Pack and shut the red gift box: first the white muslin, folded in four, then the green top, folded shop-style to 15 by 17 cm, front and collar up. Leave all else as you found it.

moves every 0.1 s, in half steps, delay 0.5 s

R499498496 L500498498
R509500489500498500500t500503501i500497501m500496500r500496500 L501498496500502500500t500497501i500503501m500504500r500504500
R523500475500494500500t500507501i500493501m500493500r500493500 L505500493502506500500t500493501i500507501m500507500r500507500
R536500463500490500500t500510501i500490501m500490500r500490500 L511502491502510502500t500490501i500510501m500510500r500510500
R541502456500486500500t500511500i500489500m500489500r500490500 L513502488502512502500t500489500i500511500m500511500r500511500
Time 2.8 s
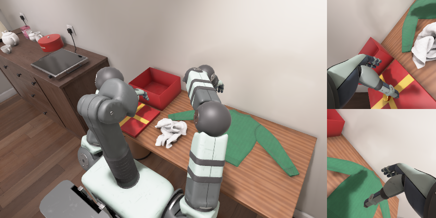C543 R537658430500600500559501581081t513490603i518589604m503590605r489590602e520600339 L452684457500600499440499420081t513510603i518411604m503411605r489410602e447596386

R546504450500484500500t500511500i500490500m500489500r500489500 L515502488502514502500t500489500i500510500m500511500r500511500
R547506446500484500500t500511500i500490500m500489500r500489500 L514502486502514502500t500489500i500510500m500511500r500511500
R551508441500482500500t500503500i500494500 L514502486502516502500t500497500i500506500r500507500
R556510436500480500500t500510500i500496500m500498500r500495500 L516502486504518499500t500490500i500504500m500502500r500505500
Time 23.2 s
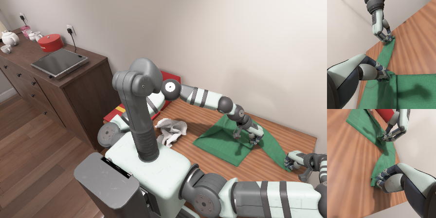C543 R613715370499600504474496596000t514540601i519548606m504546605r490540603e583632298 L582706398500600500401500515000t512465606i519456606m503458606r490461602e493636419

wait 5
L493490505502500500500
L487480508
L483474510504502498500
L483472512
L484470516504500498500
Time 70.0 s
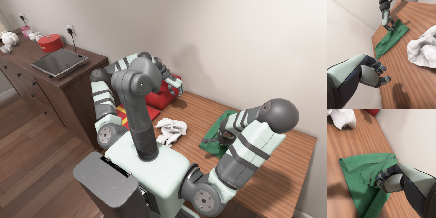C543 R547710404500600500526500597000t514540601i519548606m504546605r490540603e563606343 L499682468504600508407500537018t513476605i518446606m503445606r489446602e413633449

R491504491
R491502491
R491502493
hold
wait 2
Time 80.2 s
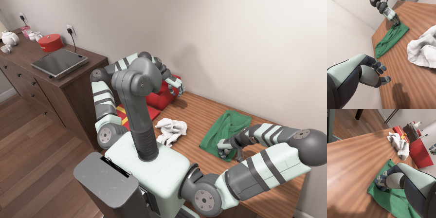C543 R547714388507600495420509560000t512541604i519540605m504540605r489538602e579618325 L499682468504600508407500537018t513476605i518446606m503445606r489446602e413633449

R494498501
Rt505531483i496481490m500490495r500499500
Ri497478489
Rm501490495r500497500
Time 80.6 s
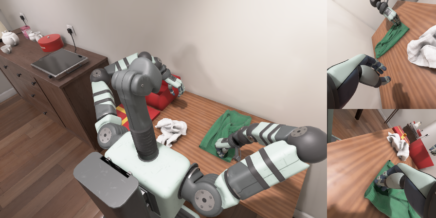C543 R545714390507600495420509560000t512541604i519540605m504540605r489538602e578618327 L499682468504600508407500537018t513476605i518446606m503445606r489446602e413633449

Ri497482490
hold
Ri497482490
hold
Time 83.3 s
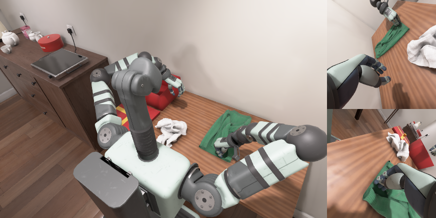C543 R544714390507600495420509560000t510548601i517537604m502538604r489538602e578618328 L499682468504600508407500537018t513476605i518446606m503445606r489446602e413633449

Rt500487504
R500498500500500498500t501498501i500495497m500497499r500499500
R500494500498500498500t501492503i501501500m500502500r499503501
R498488498498500496500t500481504i501511502m500509501r500510500
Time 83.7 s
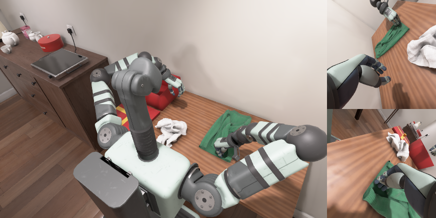C543 R544714390507600495420509560000t511550601i518539604m503539605r489538602e578618328 L499682468504600508407500537018t513476605i518446606m503445606r489446602e413633449

R498486498498500496500t500474503i499519502m501518500r500514500
R500484498496500497500t501473503i499517502
R502484498495500495500t501476503m500512501r501508500
R500486498495500493500t501489501i499507501m500505501r500506500
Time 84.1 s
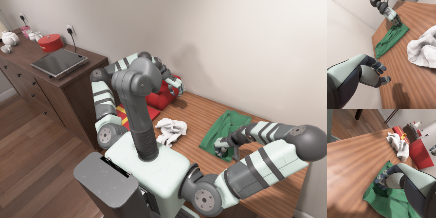C543 R544714390507600495420509560000t512547602i519539603m503540605r489541602e578617329 L499682468504600508407500537018t513476605i518446606m503445606r489446602e413633449

R500490498495500493500t500496500r500504500
R502492498495500493500
R507494493495500493500
R511496489495500493500
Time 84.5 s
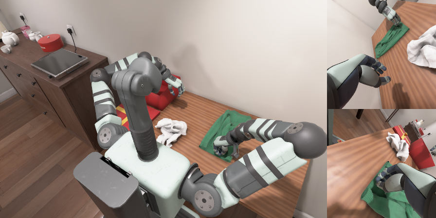C543 R544711390510599492421512560008t512532604i519551604m503553605r489553602e576615329 L499682468504600508407500537018t513476605i518446606m503445606r489446602e413633449

R513498488493500493500
R511500489493500493500
R507502493497500494500
R502504498498500496500
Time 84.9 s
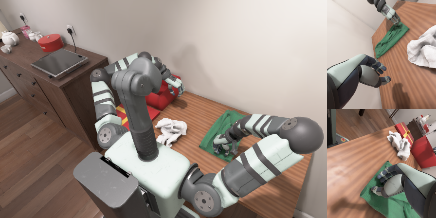C543 R545709390515598488422519559025t513521605i518558605m503558606r489559602e573611330 L499682468504600508407500537018t513476605i518446606m503445606r489446602e413633449

R500508498
R500512498
R500514498
R500514498
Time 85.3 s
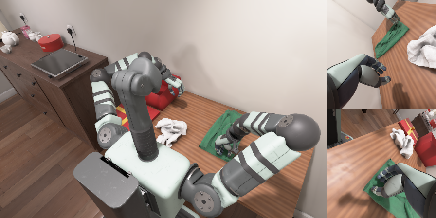C543 R547709388521596484423526558025t513520605i518558605m503558606r489559602e571609331 L499682468504600508407500537018t513476605i518446606m503445606r489446602e413633449

R500512498
R500510498
R500506498
R500502498
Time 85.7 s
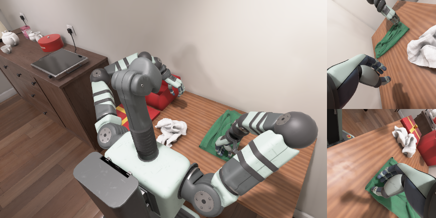C543 R548710388522596483423528557025t513520605i518558605m503558606r489559602e570609333 L499682468504600508407500537018t513476605i518446606m503445606r489446602e413633449

hold
hold
Rt500504500i500498500m500497500r500498500
Rt500507500i500495500m500494500r500495500
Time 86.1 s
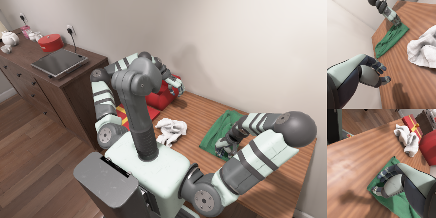C543 R548713388522596483423528557025t513520605i518558605m503558606r489559602e571611335 L499682468504600508407500537018t513476605i518446606m503445606r489446602e413633449

Rr500495500
Rt500506500i500495500m500494500r500495500
Rt500505500i500495500m500494500r500495500
Rt500505500i500495500m500494500r500495500
Rt500505500i500495500m500494500r500494500
Rt500505500i500495500m500494500r500494500
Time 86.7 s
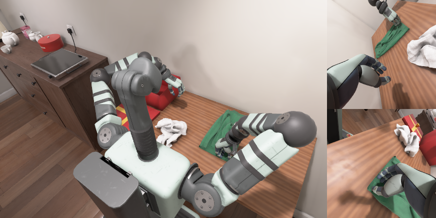C543 R548714388522596483423528558020t513523605i518556605m503555606r489557602e571611335 L499682468504600508407500537018t513476605i518446606m503445606r489446602e413633449

Rt500505500i500495500m500494500r500494500
Rt500506500i500494500m500493499r500494500
Rt500506499i500494499r500494500
Rt500506499i500494498r500494500
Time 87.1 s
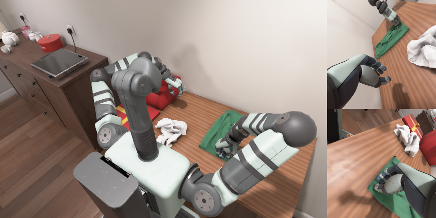C543 R548714388522596483423528558007t513530605i518550605m503548606r489551602e571611335 L499682468504600508407500537018t513476605i518446606m503445606r489446602e413633449

Rt501509497i499495498m501497498
Rt502520492i498489496m501494497
Rt504530484i498483492m502491495
Rt504531483i498481491m502491495
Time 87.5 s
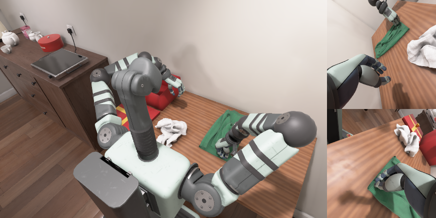C543 R548714388522596483423528558000t513535605i518545606m503542606r489545603e571611335 L499682468504600508407500537018t513476605i518446606m503445606r489446602e413633449

Ri498480490
hold
Ri498482491
Rt505523486
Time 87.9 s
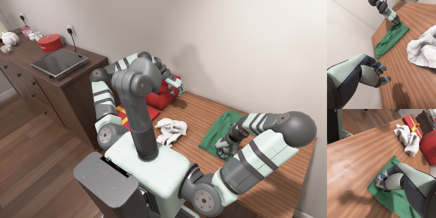C543 R548714388522596483423528558000t512538605i518544606m503539605r489538603e571611335 L499682468504600508407500537018t513476605i518446606m503445606r489446602e413633449

hold
hold
hold
hold
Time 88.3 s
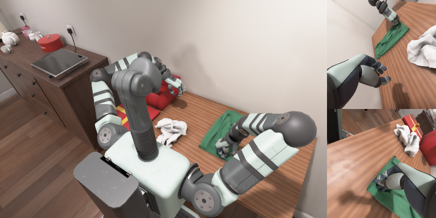C543 R548714388522596483423528558000t511545602i518541605m502538605r489538603e571611335 L499682468504600508407500537018t513476605i518446606m503445606r489446602e413633449

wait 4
R500494498502500500500t505520488i498484492r500501500
R500490498502500502500t504506496i499495497m501501499r499509501
R499486496502500502500t502481503i500514502m500516501r499521501e508504485
R501486496502498502500t502472503i501523501m500524501r500525500e508504485
R501488496502498504500t502473504i500518501m499521501r501516499e504500487
R501490496504500503500t501477502i499513499m501511500
R505494493505500505500t500489500i499505499m501506499r501504499
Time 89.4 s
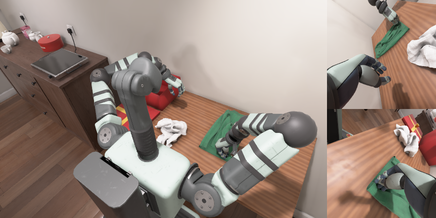C543 R548713388522596483423528558000t511546602i518541605m502538605r489538603e571611334 L499682468504600508407500537018t513476605i518446606m503445606r489446602e413633449

R509498491505500507500
R513500488507500507500
R513498488507500507500
R509498491505500509500
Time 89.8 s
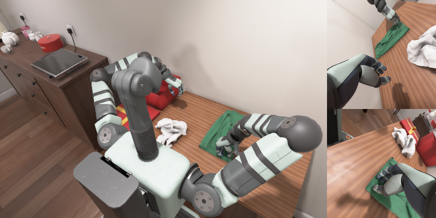C543 R548710388520597485422525558025t513522605i518560606m502560606r489561603e572611331 L499682468504600508407500537018t513476605i518446606m503445606r489446602e413633449

R505500493505500509500
R503504496507500507500
R501506496507500507500
R501508496505500507500
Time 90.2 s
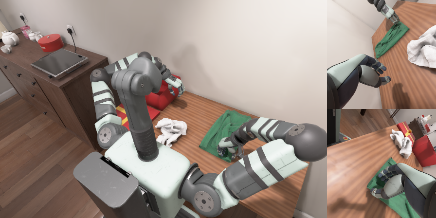C543 R550710386516598489421519559036t513515605i517564605m503563605r490564602e575613325 L499682468504600508407500537018t513476605i518446606m503445606r489446602e413633449

R502510498505500507500
R500510498505500505500
R500510498505500505500
R500510498
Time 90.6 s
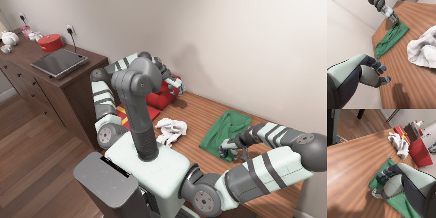C543 R551711385509599494420510559037t513515605i517564605m503564605r490565602e578616320 L499682468504600508407500537018t513476605i518446606m503445606r489446602e413633449

R500508498502500504500
R500504498
hold
hold
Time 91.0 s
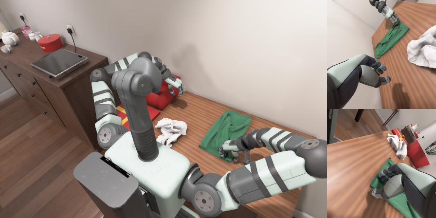C543 R552713385504600498420504560037t513515605i517564605m503564605r490565602e580620318 L499682468504600508407500537018t513476605i518446606m503445606r489446602e413633449

hold
hold
hold
R498498500
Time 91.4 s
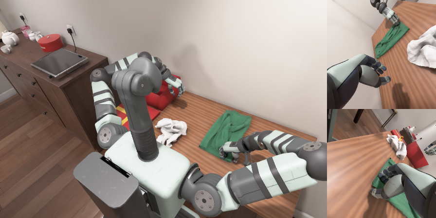C543 R552714385501600499420502560037t513515605i517564605m503564605r490565602e582622318 L499682468504600508407500537018t513476605i518446606m503445606r489446602e413633449

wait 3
R501500496
R505500493
R507500491
R509498491
R509498491
R509500491
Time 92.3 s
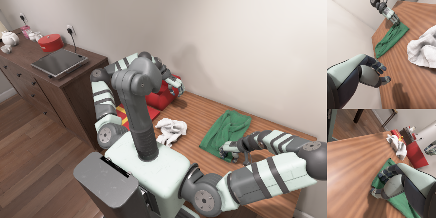C543 R551714385501600499420502560037t513515605i517564605m503564605r490565602e581622318 L499682468504600508407500537018t513476605i518446606m503445606r489446602e413633449

R507500491500502500500
R505500493
hold
hold
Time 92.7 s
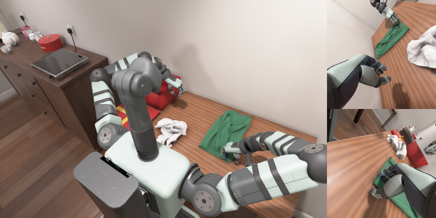C543 R553714384501600499420501560037t513515605i517564605m503564605r490565602e582622316 L499682468504600508407500537018t513476605i518446606m503445606r489446602e413633449

hold
R500498498
hold
hold
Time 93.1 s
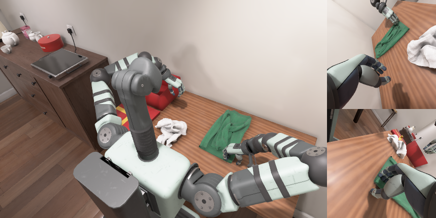C543 R555715382501600499420501560037t513515605i517564605m503564605r490565602e582622314 L499682468504600508407500537018t513476605i518446606m503445606r489446602e413633449

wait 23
Rt500504500i500497500m500498500r500498500
Rt500506500i500495500m500495500r500495500
Rt500506500i500495500
Rt500505500i500495500m500495500r500495500
Rt500505500i500495500m500495500r500495500
Rt500504500i500495500m500495500r500495500
Rt500504500i500495500m500495500r500495500
Rt500504500i500494500m500495500r500495500
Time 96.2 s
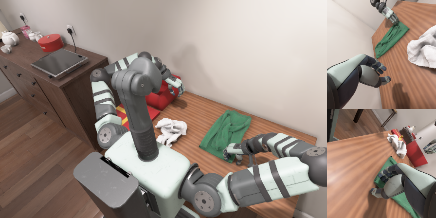C543 R555715382501600499420501560034t513516605i517563605m503563605r490564602e582622314 L499682468504600508407500537018t513476605i518446606m503445606r489446602e413633449

Rt500505500i500494500m500495500r500495500
Rt500505500i500494500m500495500r500495500
Rt499505500i500494500m500495500r500495500
Rt499505500i500494500m500495500r500495500
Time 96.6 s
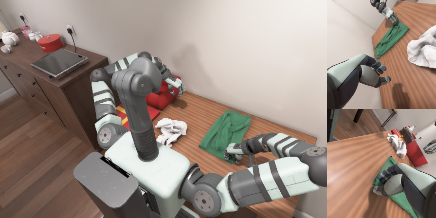C543 R555715382501600499420501560020t513523605i517556605m503556605r490557602e582622314 L499682468504600508407500537018t513476605i518446606m503445606r489446602e413633449

Rt500505500i500493499m500495500r500495500
Rt500506500i500493499m500495500r500495500
Rt500507500i500493498m500495500r500495500
Rt501509499m500494500r500495500
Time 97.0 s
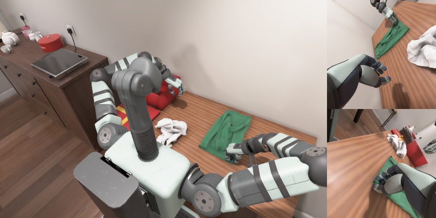C543 R555715382501600499420501560009t513528605i517549606m503550605r490551602e582622314 L499682468504600508407500537018t513476605i518446606m503445606r489446602e413633449

Rt501509497m501497499r500495500
Rt503524492i498488495m501493497
Rt504535485i497482491m502490494
Rt505540481i497479489m501488494
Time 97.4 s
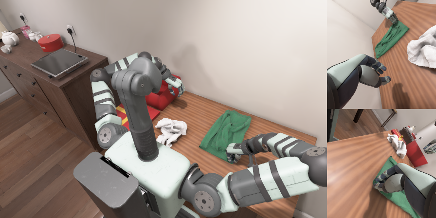C543 R555714382501600499420501560001t512531606i518544606m503544606r490545602e582622314 L499682468504600508407500537018t513476605i518446606m503445606r489446602e413633449

Ri499478489m501488493
Ri497479489m500487493
hold
hold
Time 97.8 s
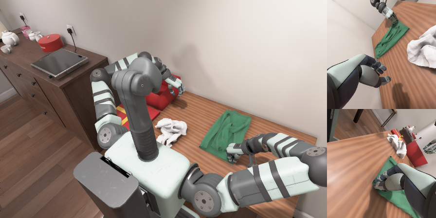C543 R555714382501600499420501560000t512531606i517542606m503542606r490539603e582622314 L499682468504600508407500537018t513476605i518446606m503445606r489446602e413633449

hold
hold
hold
hold
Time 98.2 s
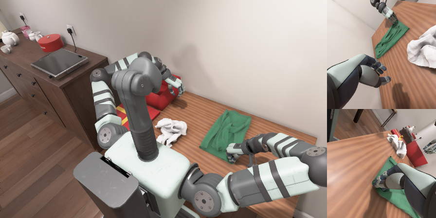C543 R555714382501600499420501560000t512534606i518541605m504543607r490539602e582622314 L499682468504600508407500537018t513476605i518446606m503445606r489446602e413633449

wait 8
R498494500498500496500
R496490501495500495500
R494486503495500495500
R492486503495500493500
R490488503495500491500
R491490505493500491500t505537481
R487492508491498489500
R483494510491500489500
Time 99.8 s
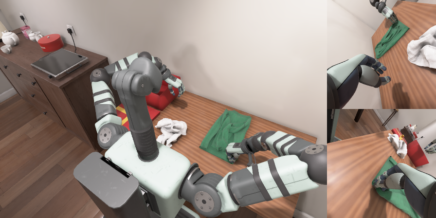C543 R555714383503600497420504560000t512534606i518541605m504543607r490539602e581621315 L499682468504600508407500537018t513476605i518446606m503445606r489446602e413633449

R483496510493500489500
R483498510493500489500
R483500510493500489500
R485504510493500489500
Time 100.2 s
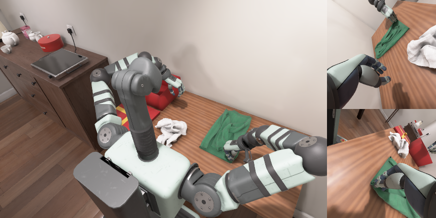C543 R553711384510599493421512560000t512534606i518541605m504543607r490539602e578616319 L499682468504600508407500537018t513476605i518446606m503445606r489446602e413633449

R487508508493500491500
R487510508495500493500
R489508505497500492500
R492506503497500494500
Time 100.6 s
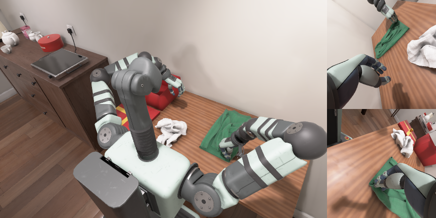C543 R550710386518597486422523558000t512535606i518541605m504543607r490539602e574611327 L499682468504600508407500537018t513476605i518446606m503445606r489446602e413633449

R496504501498500496500
hold
hold
hold
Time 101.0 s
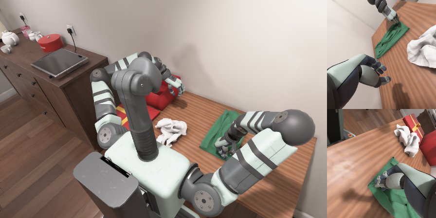C543 R547712388524595481424531557000t512535606i518541605m504543607r490539602e569609336 L499682468504600508407500537018t513476605i518446606m503445606r489446602e413633449

hold
hold
hold
R496496501
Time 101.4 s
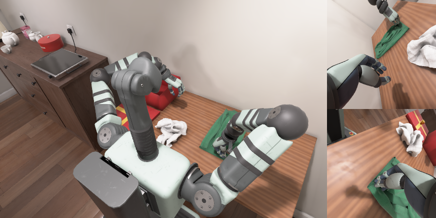C543 R546713389528594479425535556000t512535606i518541605m504543607r490539602e568609339 L499682468504600508407500537018t513476605i518446606m503445606r489446602e413633449

R492492501
R490492503
R488494504500500502500
R486496504
R487498506
R487500506
R490500503
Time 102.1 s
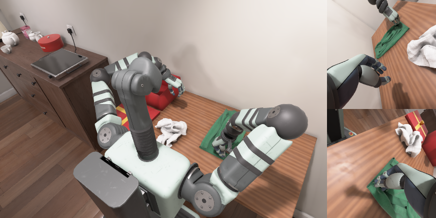C543 R545712389528594480425535556000t512535606i518541605m504543607r490539602e567608339 L499682468504600508407500537018t513476605i518446606m503445606r489446602e413633449

R494500501
R498500498
hold
hold
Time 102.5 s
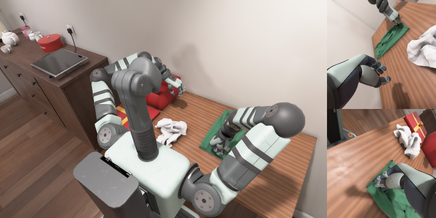C543 R542712391527594480424534556000t512535606i518540605m504543607r490539602e566608340 L499682468504600508407500537018t513476605i518446606m503445606r489446602e413633449

hold
R503500496
R507502495
R511504493
R511504493500502498500
R509504493
